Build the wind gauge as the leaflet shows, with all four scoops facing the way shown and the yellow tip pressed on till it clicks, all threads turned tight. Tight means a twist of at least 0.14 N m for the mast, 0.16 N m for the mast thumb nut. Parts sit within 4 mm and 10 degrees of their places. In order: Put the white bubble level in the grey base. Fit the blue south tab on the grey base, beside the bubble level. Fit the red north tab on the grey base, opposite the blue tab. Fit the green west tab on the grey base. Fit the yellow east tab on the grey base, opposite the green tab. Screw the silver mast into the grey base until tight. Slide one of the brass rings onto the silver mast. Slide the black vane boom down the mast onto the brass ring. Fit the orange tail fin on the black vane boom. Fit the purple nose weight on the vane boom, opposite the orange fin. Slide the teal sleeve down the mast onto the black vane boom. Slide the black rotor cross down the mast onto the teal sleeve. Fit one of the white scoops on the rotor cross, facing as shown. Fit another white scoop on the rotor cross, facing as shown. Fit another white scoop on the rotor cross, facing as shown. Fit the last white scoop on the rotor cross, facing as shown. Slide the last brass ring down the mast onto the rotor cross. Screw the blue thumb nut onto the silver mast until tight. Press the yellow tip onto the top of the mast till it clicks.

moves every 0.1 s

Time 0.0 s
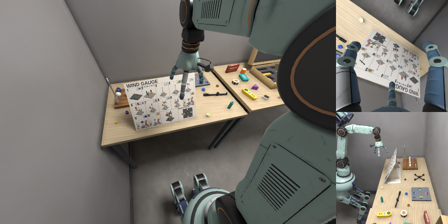C552 R519583349499600500404500472142t500418647i571541647m429541647e543515266

Rt500501500i499500500m501500500
R505505501500501500500t500512500i490494500m510494500
R512513503500503500500
R521523505500506499500t500510499i491495499m509495499
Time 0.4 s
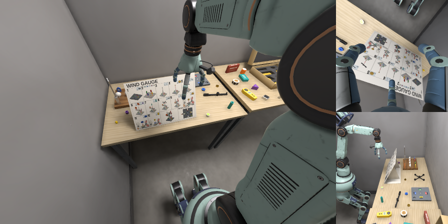C552 R522587350500600500403500476125t500429647i561535647m439535647e543515266

R530531507500509499500t500507499i491495499m509495499
R535537508500511499500t500506500i490495500m510494500
R538540508500511499500t500505500i490494500m510494500
R540541508500512500500t500506500i489494500m511494500
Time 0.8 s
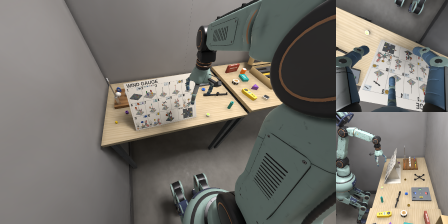C552 R538604354500600500400500491103t500437647i550529647m450529647e545516270

R540542509500512500500t500507500i490494500m510494500
R538542510500512500500t500508500i490494500m510494500
R536543511501512500500t500509500i490494500m510494500
R534544512501511500500t500509500i490494500m510494500
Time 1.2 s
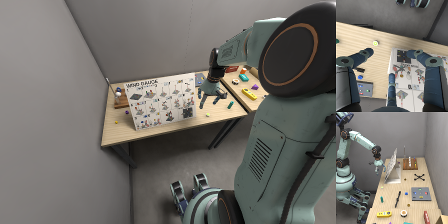C552 R554622358499600500401499510077t500447646i538522647m462522647e548520280

R532544513500510500500t500509500i490494500m510494500
R529545513500508499500t500511500i490494500m511494500
R526546513501507499500t500512500i491495500m509495500
R520541510501505499500t500512500i496497500m505498500
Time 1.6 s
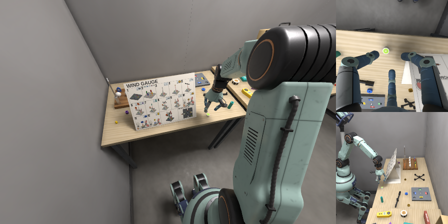C552 R566642364499600499402500522051t500461647i526515647m474515647e553529294

R513535506501503499500t500512500i497498500m503498500
R506526503501502499500t500501500i497498499m503498499
R502518501t500504498i490495497m509495497
R500511500500500500500t500502499i498499499m502499499
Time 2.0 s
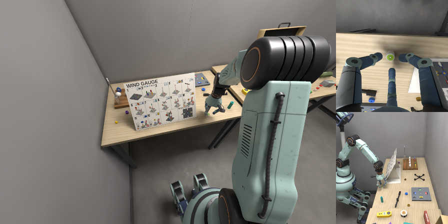C552 R569652365500600500403500524040t500467646i522513646m478513646e555534300

Rt500508499i494497498m506496498
R500500500t500502501i504502502m496502502
Rt500499501i501501501m498501501
Rt500499501i505503502m495503502
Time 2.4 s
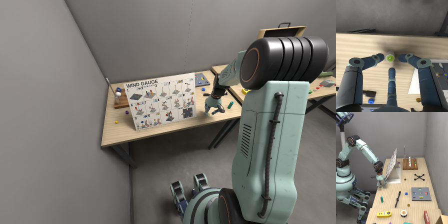C552 R569653365500600500403500524036t500471646i521512646m479512646e555535301

hold
hold
R502506501t500501500i501500500
R504512502
